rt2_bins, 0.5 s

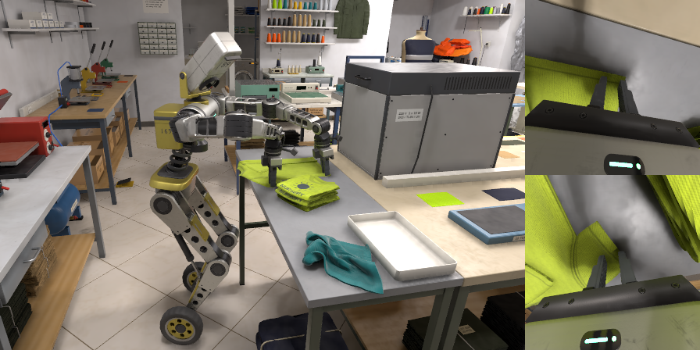R 377 -138 875, 0 0 -100, 31 -95 0, 22. L 604 13 876, 18 6 -98, 31 -95 0, 21. Base. Camera 456 -1490 1457, -8 92 -38, 100 10 2

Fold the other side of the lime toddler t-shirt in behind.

0 128 128 128 128 127 128 222 128 128 128 128 127 128 220 128 128 128
